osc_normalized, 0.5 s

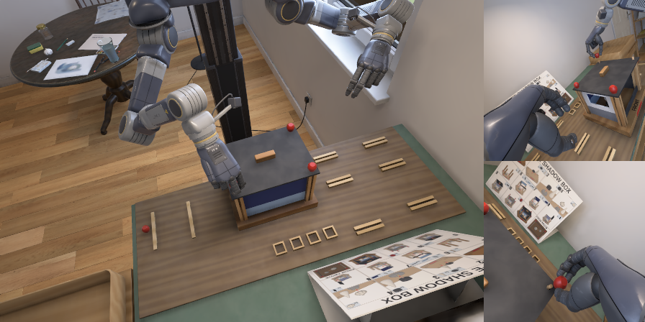R 577 -119 1115, 0 0 -100, 96 27 0, 16, tips 14 32 124, 24 63 125, 6 62 124, -10 42 56, -22 42 51. L 413 298 1156, 13 -39 -91, -76 55 -35, 38, tips 15 -20 124, 24 -73 125, 6 -74 126, -10 -40 66, -22 -39 60. Base. Camera 953 -127 1708, -59 7 -80, 27 95 -12

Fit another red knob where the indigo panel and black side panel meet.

[-0.013, 0.020, -0.065, -0.003, -0.006, -0.022, 0.99, 0.000, 0.000, 0.000, 0.000, 0.000, 0.000, 0.000, 0.000, 0.000, 0.000, 0.000, 0.000, 0.000, 0.000, 0.000, 0.000, 0.000, 0.000, 0.000, 0.000, 0.000, 0.20, 0.000, 0.000, 0.000, 0.000, 0.000, 0.000, 0.000, 0.000, 0.000, 0.000, 0.000, 0.000, 0.000, 0.000, 0.000, 0.000, 0.000, 0.000]
